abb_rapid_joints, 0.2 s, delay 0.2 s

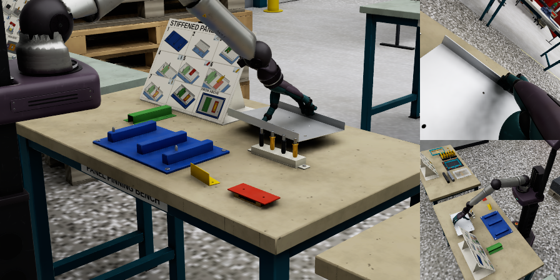R joints -13 75 -19 63 64 14 -49, 750 50 46, -2 0 -100, 100 7 -2, 96, tips 14 -32 110, 21 129 108, 4 128 109, -12 130 106, -30 124 85. Torso joints 852. Camera -414 -1499 653, 48 81 -32, 86 -51 -2
MoveAbsJ [-12.6,74.8,-18.9,62.5,63.7,14.2,-49.1], vmax, fine, tool0;
g_MoveTo 96.0;
Set_thumb [14.4,-31.5,110.1];
Set_index [21.2,128.6,107.9];
Set_middle [3.8,128.0,109.4];
Set_ring [-12.3,130.2,105.6];
Set_little [-30.4,123.8,85.0];
Set_torso [851.6];

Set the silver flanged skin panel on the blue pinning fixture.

MoveAbsJ [-13.0,70.5,-18.6,66.9,63.3,14.2,-49.8], vmax, fine, tool0;
Set_thumb [19.9,-56.1,84.1];
Set_index [21.2,135.6,101.9];
Set_middle [2.7,149.5,93.4];
Set_ring [-13.3,135.9,101.0];
Set_little [-30.8,124.7,83.7];
